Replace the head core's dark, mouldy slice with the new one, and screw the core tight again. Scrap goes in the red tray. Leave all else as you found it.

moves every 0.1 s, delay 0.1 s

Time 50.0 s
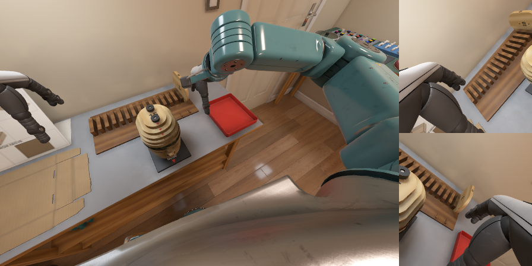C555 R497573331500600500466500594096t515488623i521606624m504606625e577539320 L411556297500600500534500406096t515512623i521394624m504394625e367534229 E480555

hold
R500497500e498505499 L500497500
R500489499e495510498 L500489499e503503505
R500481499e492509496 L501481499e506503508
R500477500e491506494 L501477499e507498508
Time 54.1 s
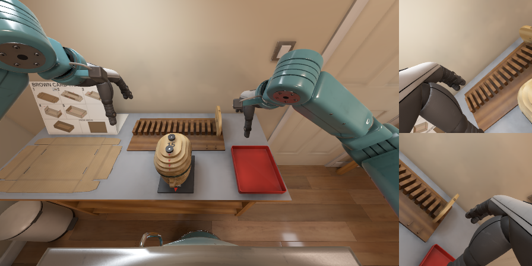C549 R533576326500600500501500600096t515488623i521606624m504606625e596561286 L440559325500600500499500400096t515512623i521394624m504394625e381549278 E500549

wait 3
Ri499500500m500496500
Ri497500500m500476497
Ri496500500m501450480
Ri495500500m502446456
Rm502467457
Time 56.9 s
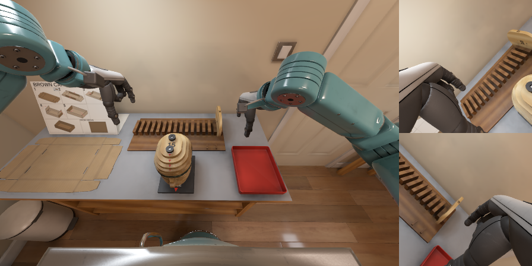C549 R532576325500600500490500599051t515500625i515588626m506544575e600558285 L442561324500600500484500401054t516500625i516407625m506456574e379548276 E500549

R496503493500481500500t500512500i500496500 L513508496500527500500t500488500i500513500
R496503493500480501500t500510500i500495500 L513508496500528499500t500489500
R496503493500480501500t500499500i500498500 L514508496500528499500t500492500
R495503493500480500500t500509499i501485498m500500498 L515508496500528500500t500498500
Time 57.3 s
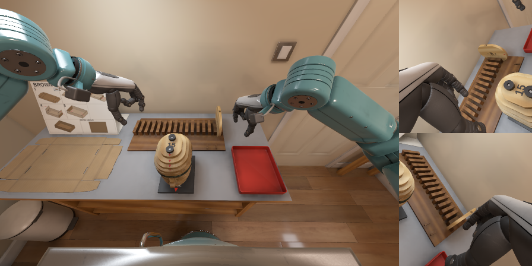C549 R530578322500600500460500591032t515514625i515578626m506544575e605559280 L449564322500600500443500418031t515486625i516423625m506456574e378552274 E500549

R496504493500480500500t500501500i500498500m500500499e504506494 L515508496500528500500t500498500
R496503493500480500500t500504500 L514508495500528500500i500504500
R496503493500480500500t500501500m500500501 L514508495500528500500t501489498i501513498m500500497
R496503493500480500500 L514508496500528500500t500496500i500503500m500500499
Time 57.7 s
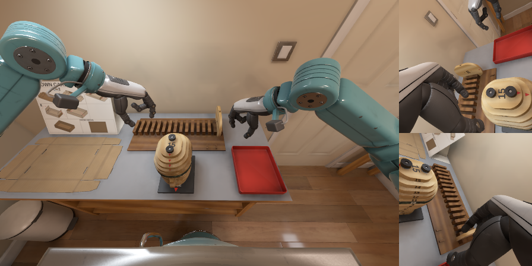C549 R528579319500600501435500576028t515516625i515574626m506544573e607561278 L455567320500600500415500447026t515483625i516426625m506456574e381555277 E500549

R496504493499481500500i500501500 L514508496500528500500t499501500i499496500m500500501
R496503493499481500500 L514508496500528500500
R496503494500482500500 L514508496500528500500
R496503494500484500500 L514509496500529500500t500502500
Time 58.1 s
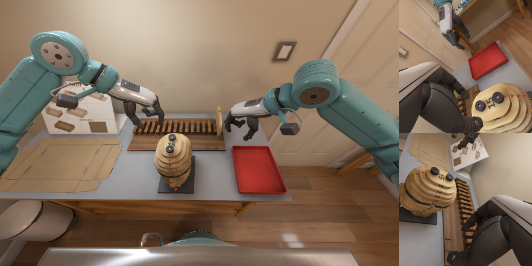C549 R527580316500600500416500554027t515518624i515576626m506544574e607561277 L461571318500600500401500486025t515481624i515425625m506456574e387558282 E500549

R497503495500486500500 L514508496500528500500
R497502496500489501500 L514508496500527500500
R498501497500492501500 L513507496500526500500
R499500499500496500500 L512506496500523501500
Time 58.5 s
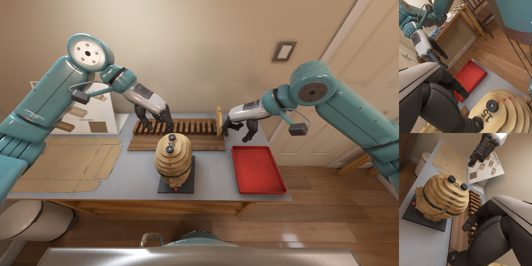C549 R525581314499600500407499537027t515518624i515576626m506544574e607562277 L467574316501600500404501526027t515482624i515425625m506456574e397560288 E500549

R500500500 L510506497500520501500
L508505498500516500500
L506503498500511500500
L503501499500506500500
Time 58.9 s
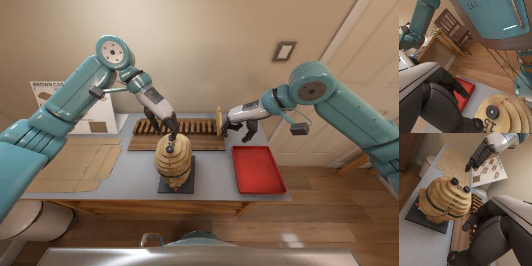C549 R525581314500600500406500535027t515518624i515576626m506544574e606562277 L470577315500600500413500550027t515482624i515425625m506456574e402560291 E500549

hold
hold
L499508498500497500500t500496500i500502500
L499517497500494500500t500495500i500504500
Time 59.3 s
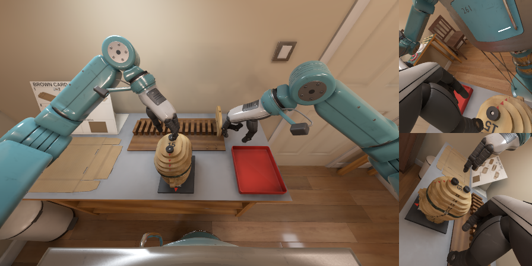C549 R525581314500600500406500535027t515518624i515576626m506544574e606562277 L471577315500600500416500554027t515482624i515425625m506456574e403561292 E500549

L498524496500492500500t501481496i502517497m500500498e487511488
L499526496500492500500t500499500i500502500m500501500
L499526496500493500500t501490498i501510498m500500499
L500524497500496500500t500508502i499493502m500500501
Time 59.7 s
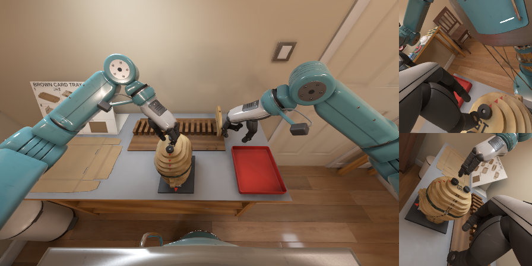C549 R525581314500600500406500535027t515518624i515576626m506544574e607562277 L471587313500600500411500545012t515472623i516434624m506457574e399566287 E500549

L499519499
L500514500i499493501
L500508500
hold
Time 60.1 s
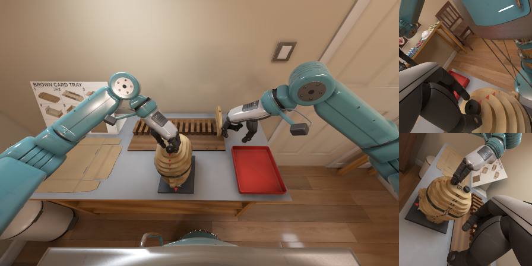C549 R525581314500600500406500535027t515518624i515576626m506544574e606562277 L471594313500600500410500543019t515477625i515429626m506457574e398569285 E500549

hold
hold
Lt500495500i500502500
Lt500493499i500508500
Li500511500
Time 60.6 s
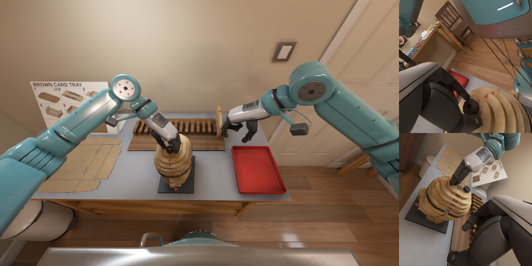C549 R525581314500600500406500535027t515518624i515576626m506544574e606562277 L471595313500600500410500543018t515476625i515429625m506457574e398569285 E500549

Lt500495500i500505500
Lt499500500i500501500
Lt501484495i503516494m500500498
Lt503469487i505531486m500500497
Lt505459480i508540478m500500497
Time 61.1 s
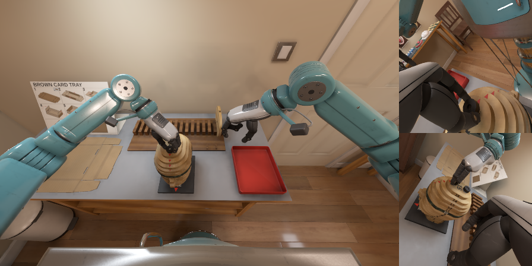C549 R525581314500600500406500535027t515518624i515576626m506544574e606562277 L471595313500600500410500543009t516471624i517436625m506456572e398569285 E500549

L500500500500498500500m500500497
L500500499500492500500i506540478m500500497
L500500500500485500500t505460480m500500497
L500500500500482500500t506461480i507538479m500500497
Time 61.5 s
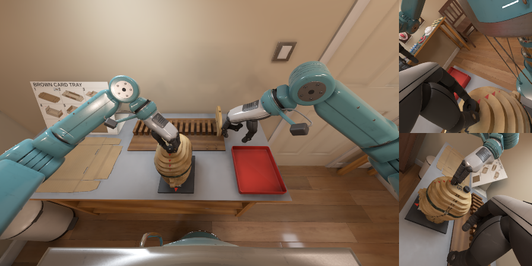C549 R525581314500600500406500535027t515518624i515576626m506544574e606562277 L471595313500600500406500535009t514470624i516437625m506456569e397569284 E500549

L500500501500481500500t507463482i506536481m500500497
L500500501500481500500t509465484i506534483m500500497
L500500501501481500500t510467485i505533484m500500497
L500500502501485500500t512468486i505532485
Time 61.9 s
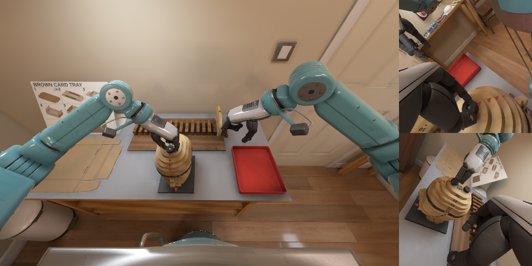C549 R525581314500600500406500535027t515518624i515576626m506544574e606562277 L471595312500600500400500506008t508470623i517437625m507456565e392570279 E500549

L500500502500490500500t513469487i504530486m500499498
L500500503500493500500t515469488i504529487
Lt516470488i504528487m500499499
L500500502501497500500i503527488
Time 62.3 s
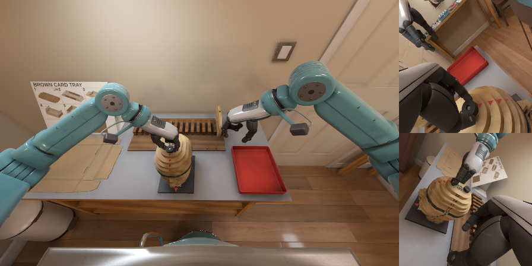C549 R525581314500600500406500535027t515518624i515576626m506544574e606562277 L471595312500600499400500496009t507470623i517438625m507455563e390571278 E500549

L499500503501496500500t517470488
L499500503t518470488i504525489
L499500503500496500500
Lt519471489i504524490
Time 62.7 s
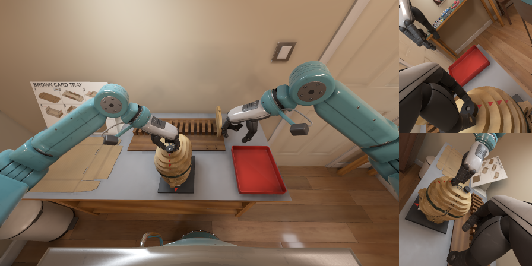C548 R525581314500600500406500535027t515518624i515576626m506544574e606562277 L471595312500600500400500493010t507471623i515438625m507455563e390571278 E500549

hold
Lt520471489i504523491
Lt521471489
Lt521470488i504524490
Li504525490
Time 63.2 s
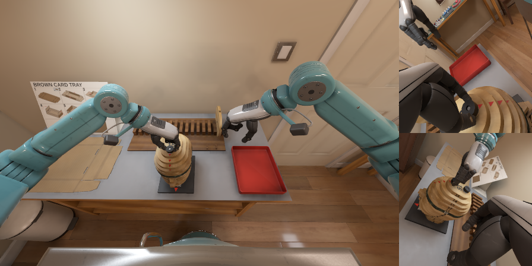C549 R525581314500600500406500535027t515518624i515576626m506544574e606562277 L471595313500600500400500492009t510470623i521438625m507455563e390571278 E500549

L500500500500498500500t519468486i500529486
L500500497500497501500t515461480i498539476
L500500500t518460479i505537479
Lt519462481i506533483
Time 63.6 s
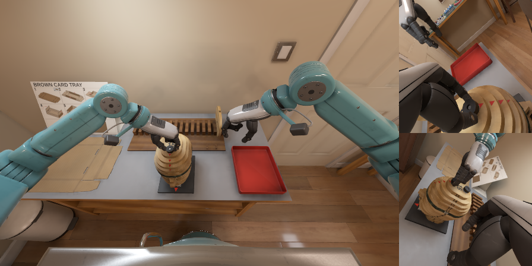C549 R525581314500600500406500535027t515518624i515576626m506544574e606562277 L471595313500600500401500490010t511471624i517437625m507455563e390571278 E500549

Lt519464483i505530486
Lt518466484i504528487
Lt514468486i505526489
L500500497500498500500t507471488i505525490
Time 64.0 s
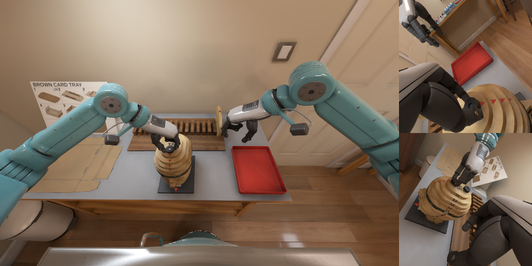C549 R525581314500600500406500535027t515518624i515576626m506544574e606562277 L470595313500600500401500489008t527469623i515437625m507455563e390570277 E500549

L501499495499486500500t499478492i504522492
L501500495499468500500t497481494i502521492
L501500494499457500500t496482495i498521492
L501500496500453500500t500483495i500518494
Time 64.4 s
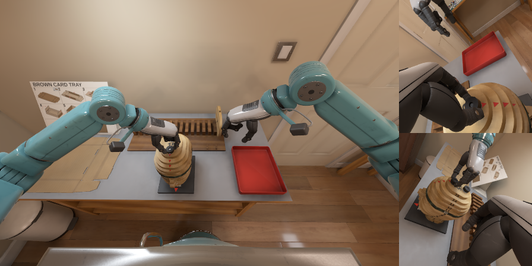C549 R525581314500600500406500535027t515518624i515576626m506544574e607562277 L470595313499600500412499452010t520471624i516436625m507455563e388571275 E500549

L501500498500452500500i501516494
L501500498500452499500t504483495i502515495
L501500498501452499500t504484495
L502500499500453500500e535508521
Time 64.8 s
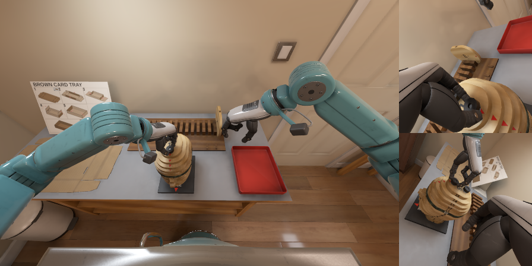C549 R525581314500600500406500535027t515518624i515576626m506544574e607562277 L470595313500600500454500411010t519471624i515436625m507455563e392575276 E500549

L502500499500457500500t503485495i502515495e531495526
L503499499500464500500e521472531
L503499499500468500500e514446536
L502500500500466501500t504486496e517426537
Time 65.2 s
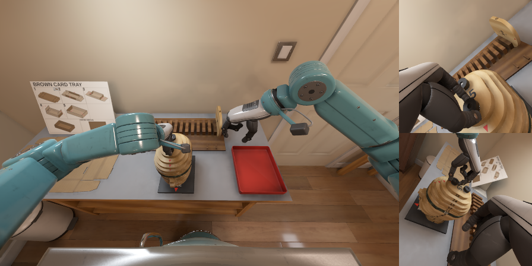C549 R525581314500600500406500535027t515518624i515576626m506544574e607562277 L471595312501600500516500401010t517471624i515435625m507455563e404565290 E500549

L502500500500460501500e529423533
L501499501500465500500e529443521
L500499501500481500500
L500499501500494500500
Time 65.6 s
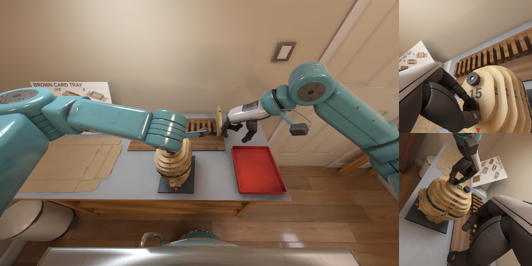C549 R525582314500600500406500535027t515518624i515576626m506544574e606562277 L470595313500600500556500417011t518471624i515436625m507455563e412543299 E500549

hold
hold
L500500500
Lt502485496i502514496
hold
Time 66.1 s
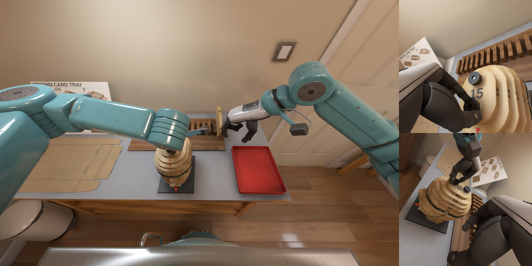C549 R525581314500600500406500535027t515518624i515576626m506544574e606562277 L470595312500600500557500418011t519471624i515436625m507455563e413544299 E500549

L501500501
L500500500t500485496
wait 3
Lt500490497i501510497
Lt500497499i500503499
Lt500501500i500499500
Lt500501500i500499500
Lt500502500i500498500
Lt500502500i500498500
Lt499505500i500495500m500501502
Lt498504500m500501506
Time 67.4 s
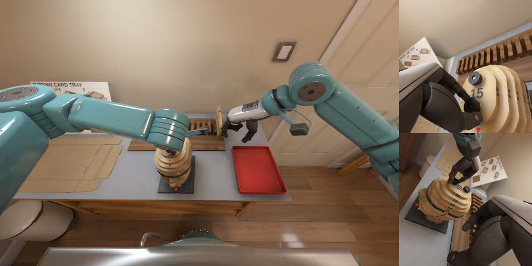C549 R525581314500600500406500535027t515518624i515576626m506544574e606562277 L470595312500600500557500418016t518474624i515432625m507455563e413544299 E500549

Lt498503500
Lt498501500m500500506
L500498500500501500500m500500506
L501488501500504500500e498484500
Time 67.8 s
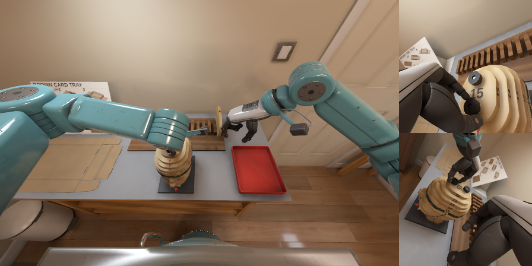C549 R525581314500600500406500535027t515518624i515576626m506544574e606562277 L470595312500600500557500418020t516478624i515429625m507456570e413543299 E500549

L501481503500510500500t499500500e493476498
L501485505500524500500e479483493
L500495507500537500500m500500501e466492486
L499499508500542500500e459495481
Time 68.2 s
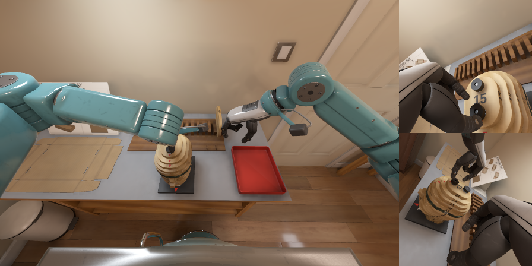C549 R525582314500600500406500535027t515518624i515576626m506544574e606562277 L471589314500600500535500406021t515478624i515428625m507456573e405536296 E500549

L499500508500543500500e459496477
L500500507500543499500e460499474
L500500507500544499500
L500500508500544500500
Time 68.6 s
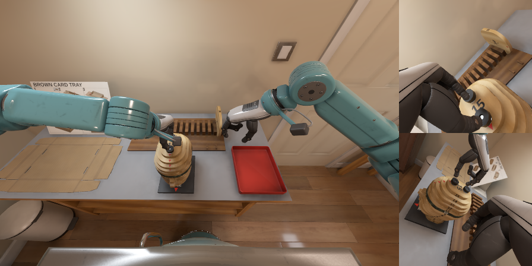C549 R525582314500600500406499535027t515518624i515576626m506544574e606562277 L471590317500600500473500404021t515478624i515428625m507457574e389536287 E500549

L500501508499543500500
L500500508499542500500
L500500508500542499500
L500500508500542499500
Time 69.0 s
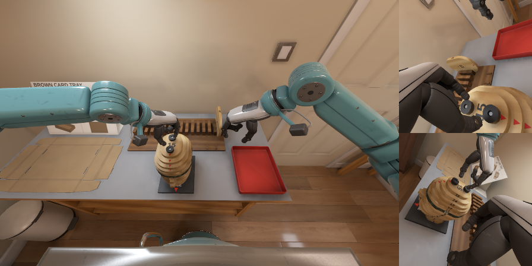C549 R525582314500600500406500535027t515518624i515576626m506544574e606562277 L471590320499600499422499438021t515478624i515428625m507457574e383535282 E500549

L500500508500541499500
L500500508500542500500
L500500507500544500500
L501501507500544500500e527509521
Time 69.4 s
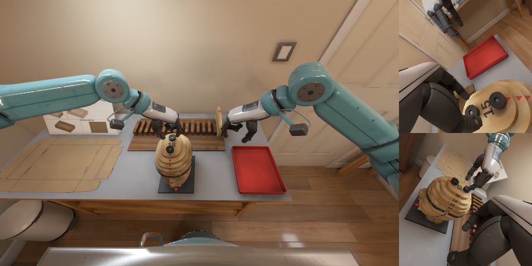C549 R525582314500600500406500535027t515518624i515576626m506544574e606562277 L470590324499600500400499493021t515478624i515428625m507457574e389539287 E500549

L501503506500542499500e530508521
L501510504500529499500e523508515
L500517502500513500500
L499514500
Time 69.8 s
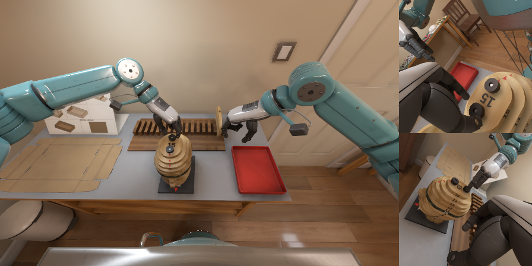C549 R525582314500600500406500535027t515518624i515576626m506544574e606562277 L471592326501600499409501542021t515478624i515428625m507457574e398543292 E500549

hold
L500501500
hold
Lt500498500i500502500
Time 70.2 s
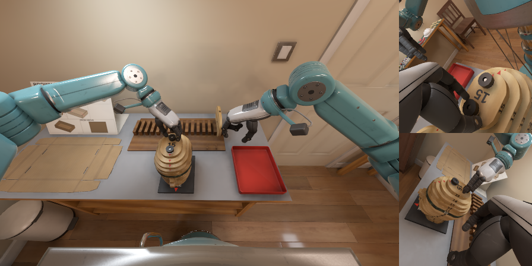C549 R525581314500600500406500535027t515518624i515576626m506544574e606562277 L471595326500600499409500543021t515478624i515428625m507457574e398543293 E500549

Lt500492500i500508500
Lt500495500i500506500
Lt501484496i502516496m500500498
Lt500499500i500503500m499500500
Lt502484495i503518494m500500499
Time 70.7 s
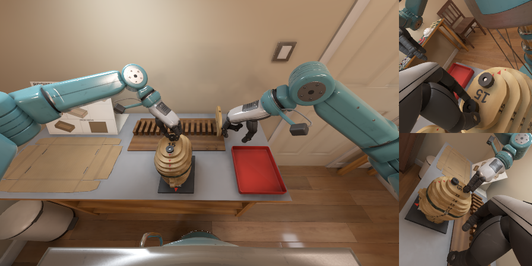C549 R525581314500600500406500535027t515518624i515576626m506544574e606562277 L471595326500600500409500542011t515471624i515435625m506457573e398543293 E500549

Lt503469487i506532485m500500497
Lt505459479i508540477
Lt505460480i508539478m500500497
L500499500500493500500t505460480i508540478m500500497
L500499500500486500500m500500497
L500499500501482500500t505461481i508538479m500500497
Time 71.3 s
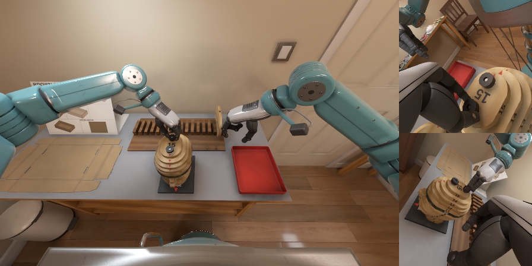C549 R525581314500600500406500535027t515518624i515576626m506544574e606562277 L471595326500600499406500533009t514470624i516436625m507456568e396543291 E500549

L500499500501481500500t506463482i507537481m500500497
L500499501500480500500t507465484i506535483m500500497
L500499502500481499500t510467485i506533484m500500497
L500499502500485499500t511468486i505532485m500499498e490493493
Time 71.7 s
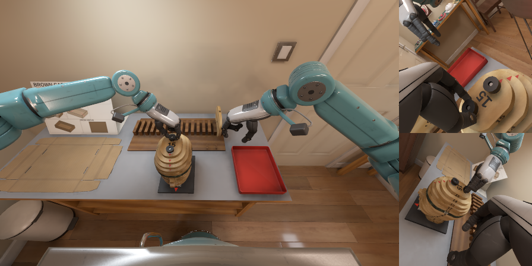C549 R525581314500600500406500535027t515518624i515576626m506544574e606562277 L471595326500600500400500507008t509470623i517437625m507456564e390542288 E500549

L500499502500489500500t512469487i504530486
L500499503501493501500t514469488m500499499
L500499503501496500500t515470488i504529487
L499500503501497500500
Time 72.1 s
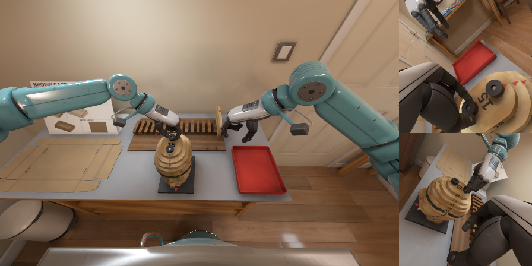C549 R525581314500600500406500535027t515518624i515576626m506544574e606562277 L471595325500600500400500497009t507470623i517437625m507455563e389540287 E500549

L499500503500496500500t516470488i503528488
L499499503500496500500t517470488i504527488
Lt518470488i504526489
L499500502501497500500t518471489
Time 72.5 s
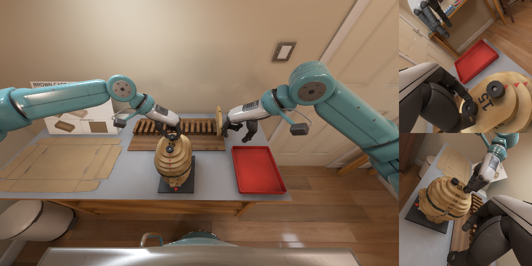C549 R525581314500600500406500535027t515518624i515576626m506544574e606562277 L471595325500600499400500494009t508470623i518438625m507455563e388540286 E500549

Lt518470488i503527488
Lt519470488i504525490
hold
L499500502t519471488i502526489
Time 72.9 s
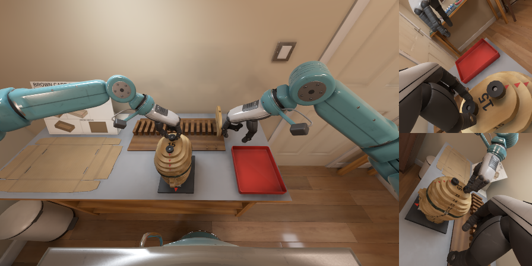C549 R525581314500600500406500535027t515518624i515576626m506544574e606562277 L471595326500600500400501492009t510470623i522438625m507455563e388540286 E500549

Lt516465484i499535481
L500500499500499501500t516461480i502539478
L499500502500497501500t517462481i507534483
Lt515465484i506530486
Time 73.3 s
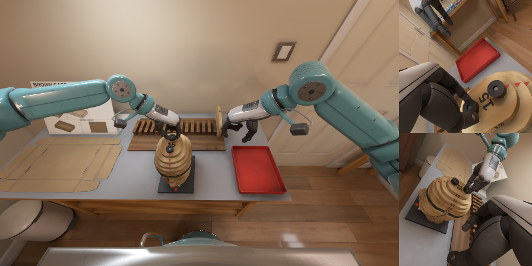C549 R525581314500600500406500535027t515518624i515576626m506544574e606562277 L471595326500600500400500491010t514471624i516437625m507455563e388540286 E500549

L499500500500497500500t515467486i505529487
Lt515469487i505527488
Lt511471488i505526490
Lt504473489i505525490
